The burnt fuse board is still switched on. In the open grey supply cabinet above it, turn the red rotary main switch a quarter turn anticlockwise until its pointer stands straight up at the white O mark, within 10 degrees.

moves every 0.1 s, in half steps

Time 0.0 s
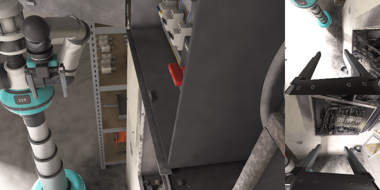C542 R351694388589544488490493401080e279716440 L436654414500600500599500516080e450628472

hold
R500494500 L500494500
R500480500e500482500 L500480500e500482500
R500464500e500464500 L500464500e500464500
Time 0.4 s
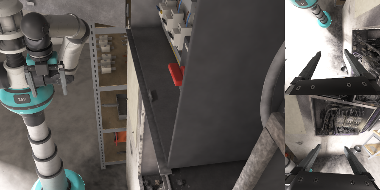C542 R351691388589544488490493401080e279714440 L436651414500600500599500516080e450627472

R500454500e501456498 L500454500e498456499
R500452500e502454496 L500452500e494456499
R500454500e501456498 L500456500e494456499
R500464500e499462502 L500464500e504462500
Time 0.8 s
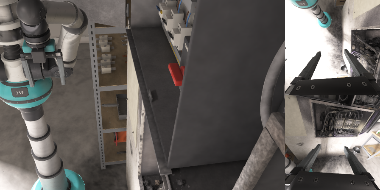C542 R351681388589544488490493401080e279704439 L436641415500600500599500516080e449617472

R500482500e499474506 L500480500e512470504
hold
hold
R500500500
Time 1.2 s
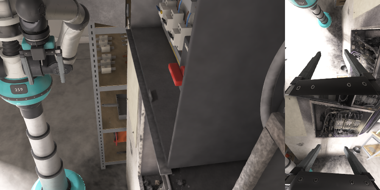C542 R351680388589544488490493401080e279701440 L436639414500600500599500516080e450613472

hold
hold
L505498496496496498500
L510498490490488497500e511504501
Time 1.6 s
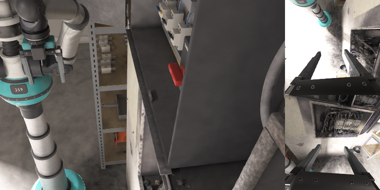C542 R351679388589544488490493401080e279701440 L436639414501600498598500518080e450613472

L517496482487482495500e519508503
L524496476482476495500e518506505
L527494474479472493500e519506508
L527492474477474492500e519508508
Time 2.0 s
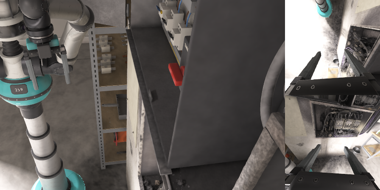C542 R351679388589544488490493401080e279701440 L441638409507599484593499536080e454615473

L527492474478474495500e520510506
L527492474478472495500e518508505
L530492473479472493500e515506506
L530490477479472493500e515506506
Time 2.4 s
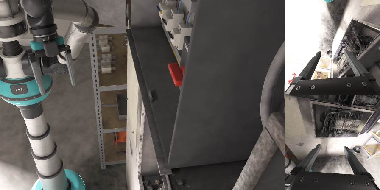C542 R351679388589544488490493401080e279701440 L448636403516594471584503555080e458616474

L529490479478474495500e514506508
L530488477476474494500e511506508
L532488478477472492500e512506504
L531488480478472495500e512504504
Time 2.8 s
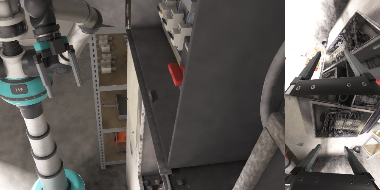C542 R351679388589544488490493401080e279701440 L455634398528587460571510570080e461618475

L533488481478472495500e511504506
L534488482476472494500e511508501
L534488484476474494500e511508501
L531488485478476495500e509506500
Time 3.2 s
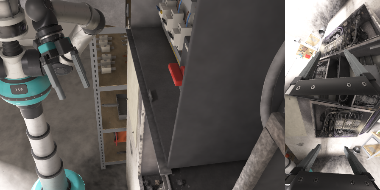C542 R351679388589544488490493401080e279701440 L462631394540578452555521581080e463619476

L532486487478474495500e508506498
L532486487476474494500e508506498
L533486488476474494500
L533488488476474494500
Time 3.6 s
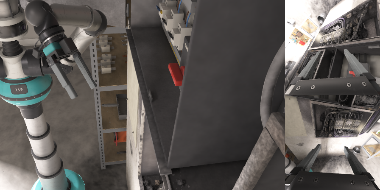C542 R351679388589544488490493401080e279701440 L470628391554567449540534585080e465620476

L532488490476474494500e506508492
L534486491476474494500e508510489
L533488493476474494500
L532488495476474494500
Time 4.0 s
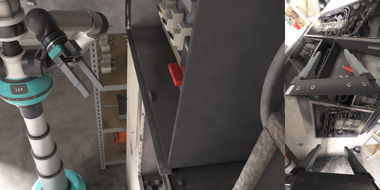C542 R351679388589544488490493401080e279701440 L477626390567555449524548584080e466622475

L531488496476474494500
L530488495476476494500
L531488496476476494500
L533488497476474494500e504510484
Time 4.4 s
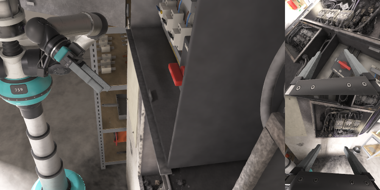C542 R351679388589544488490493401080e279701440 L484623389578542455511562577080e466622474

L534488500476474494500e506514480
L531490501476476494500
L530492503476476494500
L530492503474476493500
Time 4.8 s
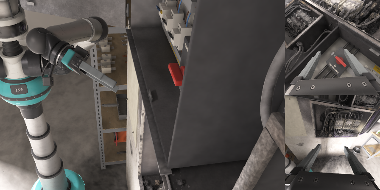C542 R351679388589544488490493401080e279701440 L491621389588531464501576565080e466624470

L530492503474476493500
L529492504474476493500
L530492507474476493500
L529494509475478491500
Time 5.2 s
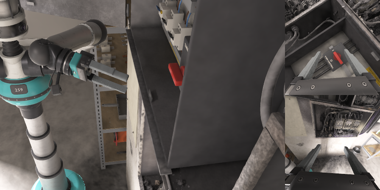C542 R351679388589544488490493401080e279701440 L498619390595519475495587548080e465625467

L529496509475478491500
L529496509474476493500
L529496509474476493500
L528496511475478491500
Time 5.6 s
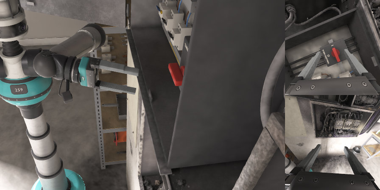C542 R351679388589544488490493401080e279701440 L504618392599510490494595529080e464627463

L529498513475478491500
L529500513472478492500
L529500513475478491500
L527500512477480492500
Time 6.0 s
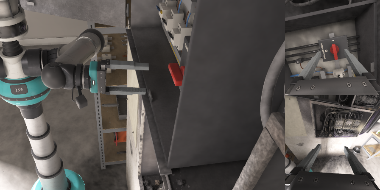C542 R351679388589544488490493401080e279701440 L511618395600502506497600509080e464629458

L521502511481486492500
L514502508487490495500
L509500505494494499500
L504498502498498499500
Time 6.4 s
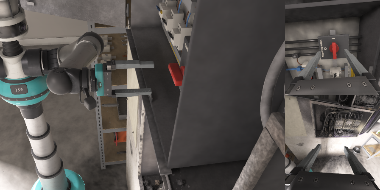C542 R351679388589544488490493401080e279701440 L513618397599500512500600500080e463631456

hold
hold
L504502502500500500486
L519504510500498500500
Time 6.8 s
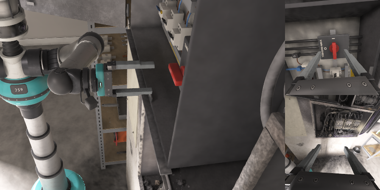C542 R351679388589544488490493401080e279701440 L514618397599500512500600500072e464631456

L537506520500496500480
L549508526500496500500
L556508527500496500489
L552504521
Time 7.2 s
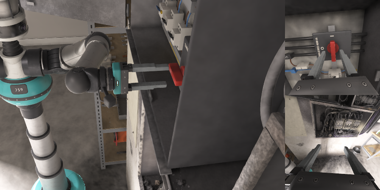C542 R351679388589544488490493401080e279701440 L525619403599500516500600500047e469633460

L544502512500498500490
L531500505
L521502502
L511502501
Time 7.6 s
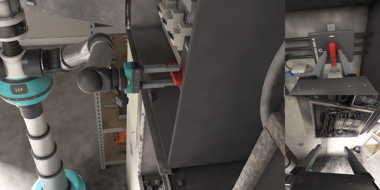C542 R351679388589544488490493401080e279701440 L532620404599500516500600500038e471634461

L504500502
hold
L500500500500500500462
L500500500
hold
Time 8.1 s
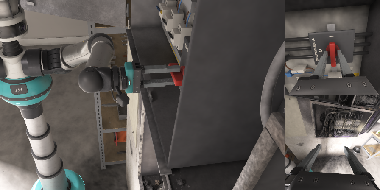C542 R351679388589544488490493401080e279701440 L532619404599500516500600500028e471634461

hold
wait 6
L500496500
hold
hold
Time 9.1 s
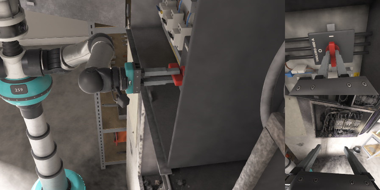C542 R351679388589544488490493401080e279701440 L532620404599499516500600501018e471634461

L500496500487500500500
L500496500472500497500
L500496500454500493500
L500496500435500490500
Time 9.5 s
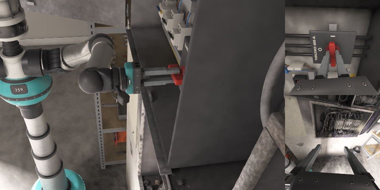C542 R351679388589544488490493401080e279701440 L532620404599499516503599486018e472635461

L500496500420500489500
L499494502414500488500
L499494502412500487500
L499492502412500487500
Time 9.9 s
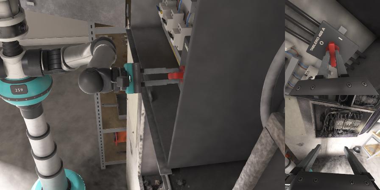C542 R351679388589544488490493401080e279701440 L532620404599500516511573433018e473638460

L499492502414500486500e503504499
L499492502418500488500e496494503
L498492504429500489500e498496504
L498492504441500491500e502502501
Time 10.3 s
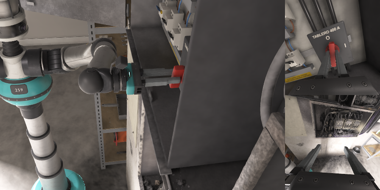C542 R351680388589544488490493401080e279701440 L532620404599500516516521404018e473638460

L498490504461502493500e504502502
L500490504480502496500
L500490504490502497500
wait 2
L498498504500500500500
hold
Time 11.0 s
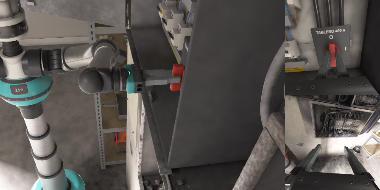C542 R351679388589544488490493401080e279701440 L532620403599501516516502401018e474639459

hold
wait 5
L499498502500500500516
hold
hold
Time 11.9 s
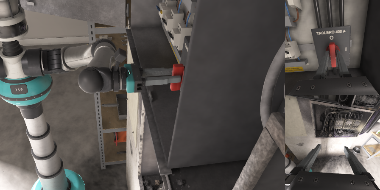C542 R351679388589544488490493401080e279701440 L532620404599500516516502401028e474639459

hold
L501504498500500500540
L489502499498500499540
L471496498496502498537e492486502
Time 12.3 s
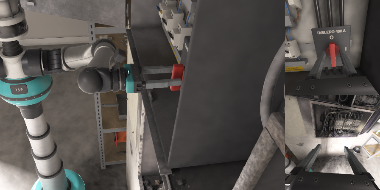C542 R351679388589544488490493401080e279701440 L531620404599500516516501401051e474639459

L449494493e482478500
L425496487e474478489
L411500484e464474483
L407502482e448460483
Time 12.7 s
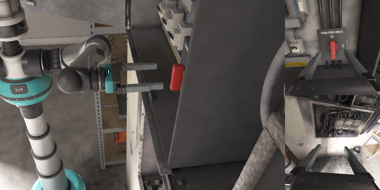C542 R351679388589544488490493401080e279701440 L516619401599500515515500401079e468634458

L420502485502500501500e441456487
L439500490e450464492
L466500496e469478495
L489502499
